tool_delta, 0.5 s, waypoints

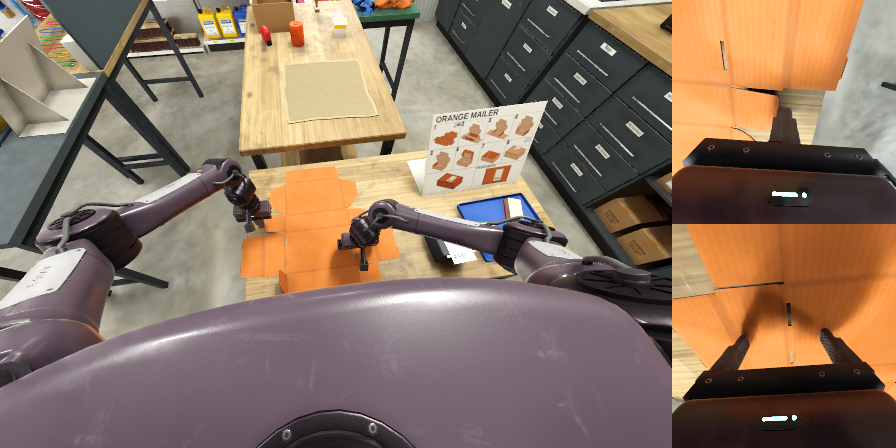R 72 747 298, -3 98 21, -99 0 -14, 103. L -272 731 371, -2 100 0, -99 -2 -14, 0. Base. Head -9 63. Camera 763, 0 89 45, 100 0 0

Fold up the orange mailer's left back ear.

R503500512501500500501 L499480476512500500500 B500500500
